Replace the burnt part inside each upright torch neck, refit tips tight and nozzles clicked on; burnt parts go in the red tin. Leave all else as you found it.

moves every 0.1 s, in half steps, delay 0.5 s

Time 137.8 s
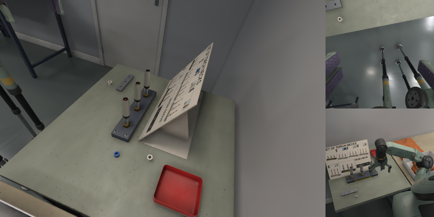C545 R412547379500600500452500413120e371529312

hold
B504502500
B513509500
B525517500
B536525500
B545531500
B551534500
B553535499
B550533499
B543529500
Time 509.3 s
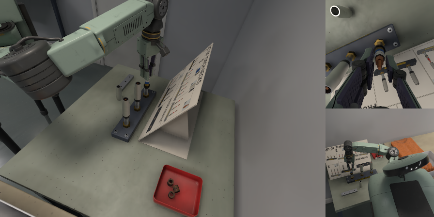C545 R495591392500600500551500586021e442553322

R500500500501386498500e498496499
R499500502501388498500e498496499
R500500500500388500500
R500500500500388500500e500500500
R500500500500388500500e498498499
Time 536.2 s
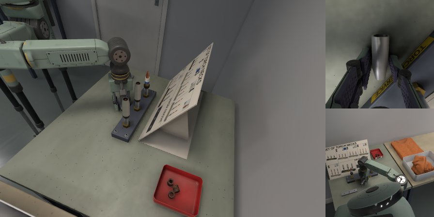C545 R470624376500600500595500530025e383566353

hold
hold
R500484500
R500466500
R500442500
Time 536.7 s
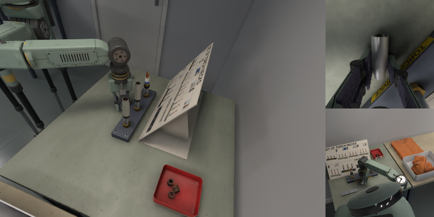C545 R470624376500600500595500530024e383566353

R500426500
R500418500
R499422502500496500500e504470509
R494438505500476500500e502482507
R487458509500452500500e496494501
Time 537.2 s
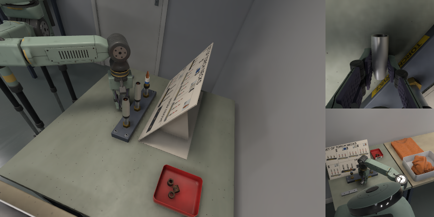C545 R470618376500600500596500530024e383562354

R470480518499426502500e483508493
R454494528500406500500
R448508535500396500500e464510489
R451516532500394500500e463504491
R464522525499396502500e478516491
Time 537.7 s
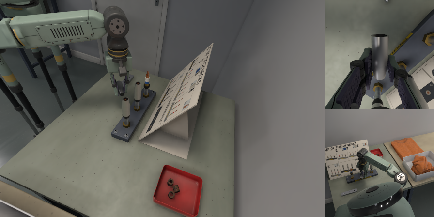C545 R469601377500600500589500545024e383556355

R476526518501396502500e483514493
R487526509501414502500e488500499
R495518503500434500500
R499510502500462500500
R500504500
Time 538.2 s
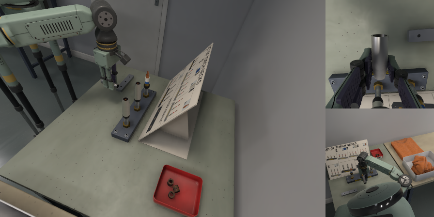C545 R458602384501600499521501598024e375559353

R500500500500498500500
hold
R500498500501500498500
R502500501502500494500
R502500501504500487500
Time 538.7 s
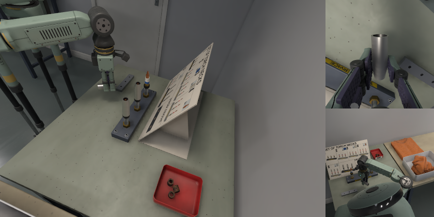C545 R456607385500600500472500596024e374561352

R502500501507500477500
R501498498509500469500
R502498501510500467500
R502498501511500468500
R504500501512500466500
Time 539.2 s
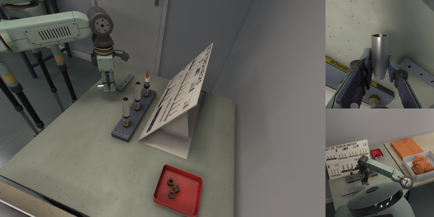C545 R456607385506600501472501596024e371562351

R502498501510500465500
R502498501510500467500
R502496501510500467500
R502498501510500467500
R502498501510500467500
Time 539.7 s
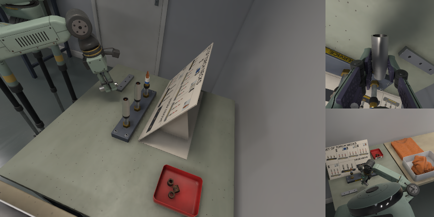C545 R457607385535593510472500596024e356574349

R502498501510500465500
R502498501511500468500
R502498501511500468500
R502498501510500467500
R502498501510500465500
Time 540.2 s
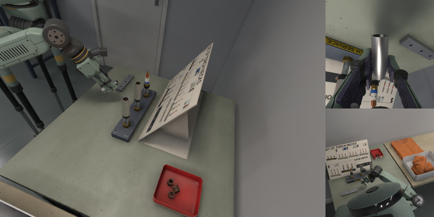C545 R458606386558580517472500596024e342591350

R500496500510500467500
R500498500510500467500
R500496500510500467500
R502498501510500467500
R502498501510500467500
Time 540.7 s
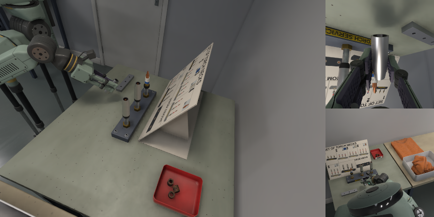C545 R458606386579557523472500596024e331612358

R500504500509500469500
R500512500508500473500
R500532500505500485500
R500546500502500494500
R500546500
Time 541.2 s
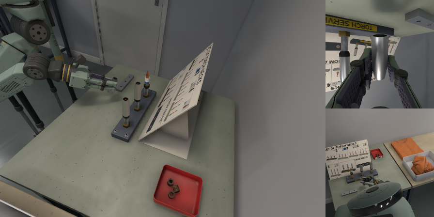C545 R459605386592527527472500596024e326634373

R500536500
R500524500
R500514500
R500508500
R500506500
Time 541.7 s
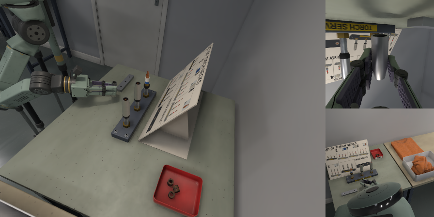C545 R459613386595516527472500596024e324648387

hold
hold
hold
R500500500500500500517
hold
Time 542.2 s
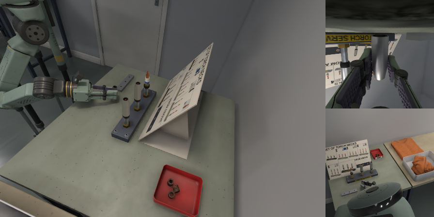C545 R459617386595517528472500596024e324650389

hold
hold
hold
hold
hold
hold
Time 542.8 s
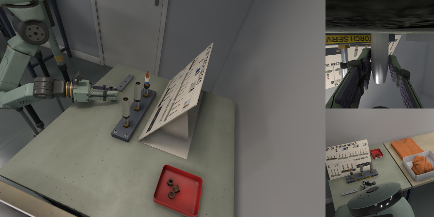C545 R459617386595517527472500596037e324650389

hold
hold
hold
R483496495
R465492490
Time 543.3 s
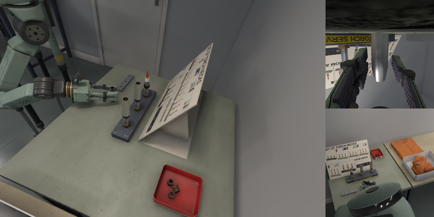C545 R459617386595517527472500596041e324650390

R450482485499500502500
R446468484498500508500
R462446489495500515500
R485430495493500523500
R502430501492498529500
R506442502491498531500
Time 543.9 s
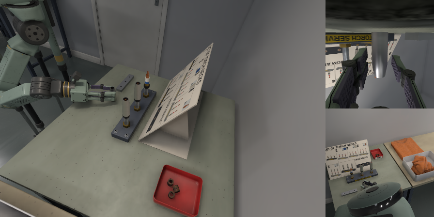C545 R454616385595517527472500596041e319649392

R510466503491500531500
R512488503491500531500
R513502504490500533500
R512504503490500533500
R511502505490500533500
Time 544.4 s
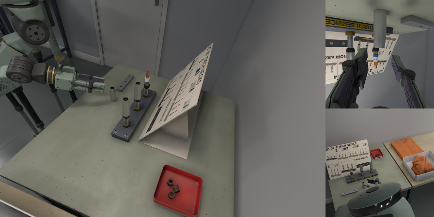C545 R448602383590536526472500596041e317624371

R512502503490500533500
R512502503490500535500
R512502503490500535500
R512502503490500533500
R512502503490500533500
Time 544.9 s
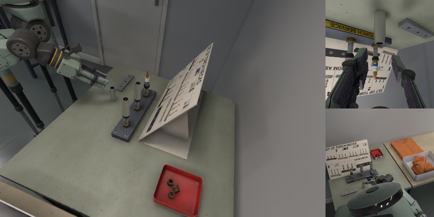C545 R451599384575562522472500596041e326599356

R512502501488500534500
R512502503488500534500
R512502503490500535500
R512500503490500535500
R510500503490500535500
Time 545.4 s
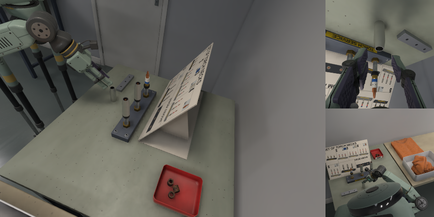C545 R454600384553583516472499596041e341576351

R510500503489500532500
R510500503490500528500
R508500502493500525500
R506500502494500519500
R504500501496500513500
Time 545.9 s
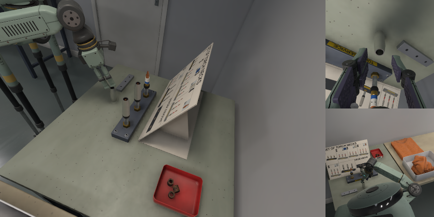C545 R457600385524597507472500596041e360559352

R502500501496500507500
hold
R500500500500500500500
hold
hold
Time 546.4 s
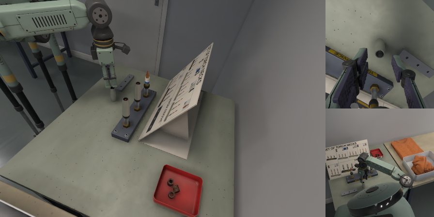C545 R459600386501600501472500596041e374552355

hold
hold
hold
R502524501
R502546501
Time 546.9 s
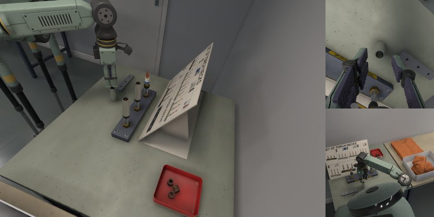C545 R459600386500600500472500596041e374551355

R502556501
R500548500
R499544502
R499540502
R500534500
R500528500
R500520500
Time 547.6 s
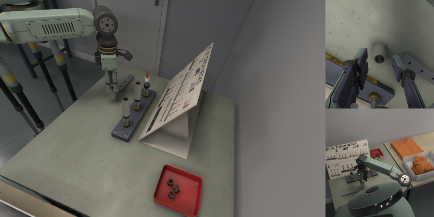C545 R459608386500600500472500596041e375556354

R500514500
hold
hold
R500500500500500500460
hold
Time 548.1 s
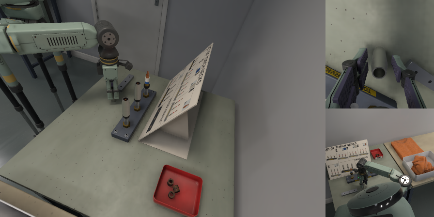C545 R459617386500600500472500596041e375559353

hold
hold
hold
hold
hold
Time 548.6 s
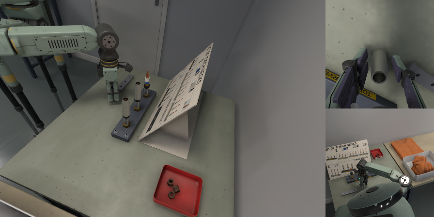C545 R459619386500600500472500596037e375560353

hold
hold
hold
hold
hold
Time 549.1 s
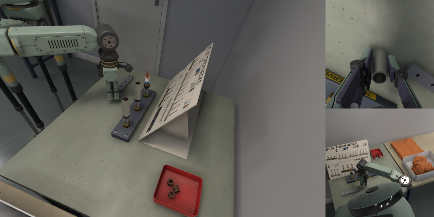C545 R459619386500600500472500596024e375560353

R502480501
R508460502
R522436504500502500500
R538420507500504500500
R552410509500506500500
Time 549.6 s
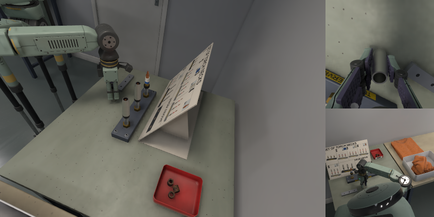C545 R459619386500600500472500596024e375560353

R561410512500508500500
R566412511500508500500
R566412511498508499500
R564416510498506499500
R563418512
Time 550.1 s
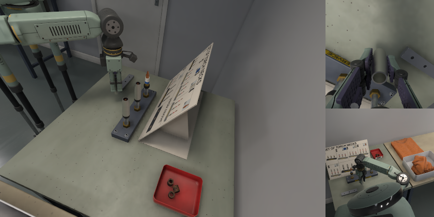C545 R466602387500600500474500597024e381552356

R563434512
R561452512
R554476509500502500500
R544496507499506498500
R526512503499508498500
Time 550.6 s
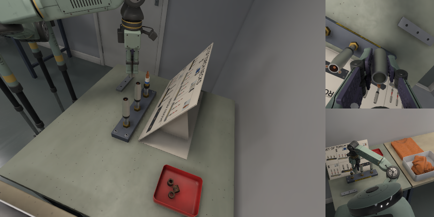C545 R484578390499600500480500598024e398542368

R510518501
R502514501500502500500
hold
hold
hold
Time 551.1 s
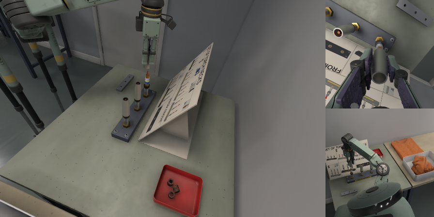C545 R495575392500600500484500599024e410541376

R500510500
R499522502
R500530500
R500528500
R500522500
R500518500
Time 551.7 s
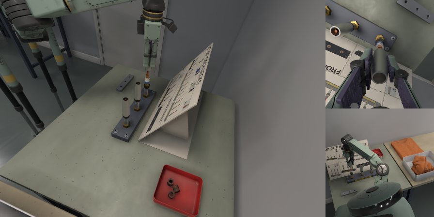C545 R495577392500600500484500599024e410542376

R500514500
R500512500
R500510500
R500508500
R500506500
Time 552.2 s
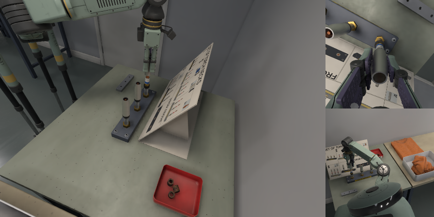C545 R495583393500600500484500599024e410545373

R500506500
R500506500
R500506500
hold
hold
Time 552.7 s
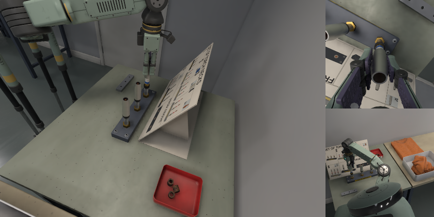C545 R495586392500600500484500599024e410546373

hold
R500506500
R498514499
R498516499
R500512500
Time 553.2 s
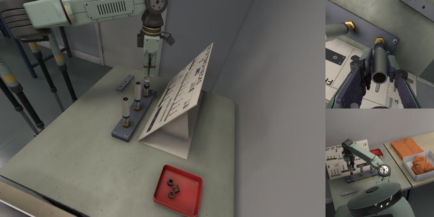C545 R495588392500600500484500599024e409546372

R499510502
R499508502
R500506500
R501504498
hold
hold
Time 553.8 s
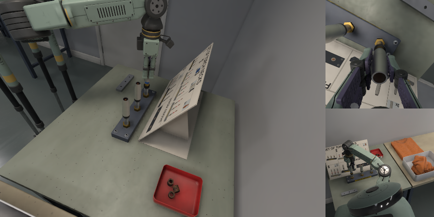C545 R495591392500600500484500599024e409548371

hold
R500506500
R500512500
R500516500
R500514500
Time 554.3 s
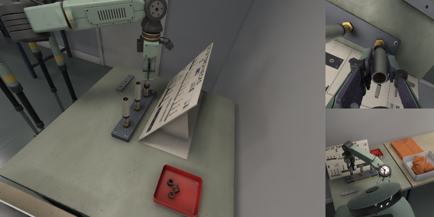C545 R495592392500600500484500599024e409548371

R500516500
R500520500
R500520500
R500522500
R500524500
R500520500
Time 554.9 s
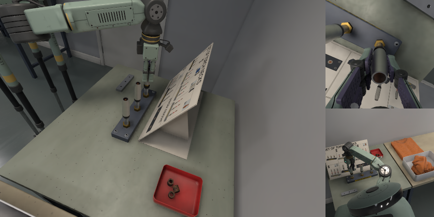C545 R495594392500600500484501599024e409549370

R500518500
hold
hold
R500510500
R500504500
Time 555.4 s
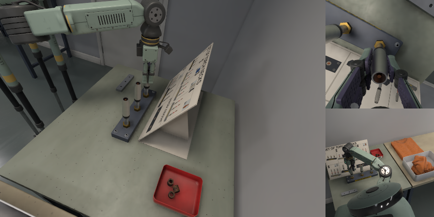C545 R495596392501600499484501599024e409550370

R500498500
R500494500
R500492500
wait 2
R500496500
R500500500500500500518
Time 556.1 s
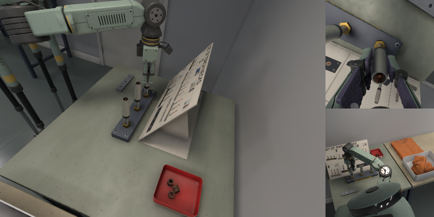C545 R495596392500600500484500599024e409550370

hold
hold
hold
hold
hold
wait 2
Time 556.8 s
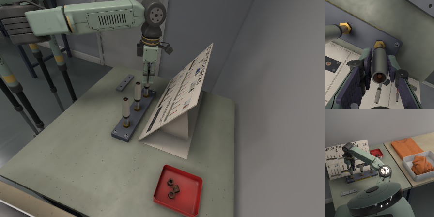C545 R495596392500600500484500599036e409550370

R500482500
R500462500
R499436502
R495424503500500500538
R479426506
R461440513
R436456521
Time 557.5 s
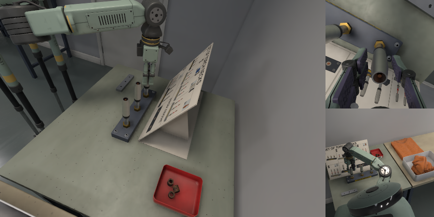C545 R495594392500600500484500599042e409548371

R419466526
R415478525
R424484524
R438490519
R451492517
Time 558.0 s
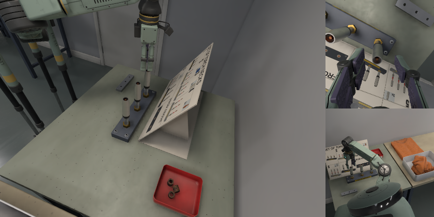C545 R488576395500600500484500599064e404540372

R463494512
R477496508
R489498503
hold
hold
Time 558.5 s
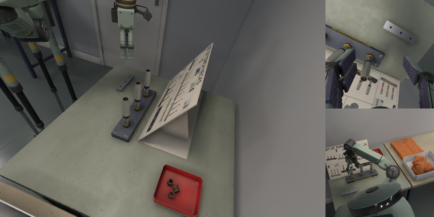C545 R471572400501600499484501599080e390536367

hold
hold
hold
hold
hold
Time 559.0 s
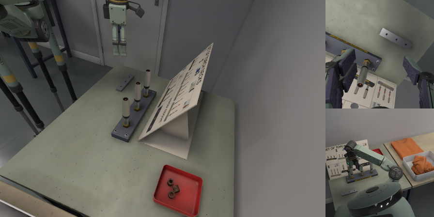C545 R466571402500600500484500599080e387536367

hold
hold
hold
hold
hold
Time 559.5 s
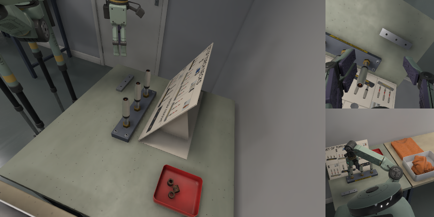C545 R467571402500600500484500599080e387536367

hold
hold
hold
hold
hold
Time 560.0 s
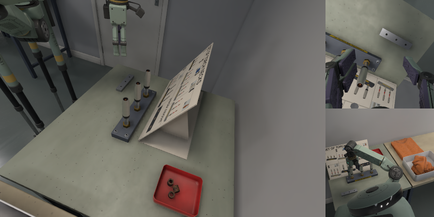C545 R467571402500600500484500599080e387536367

done
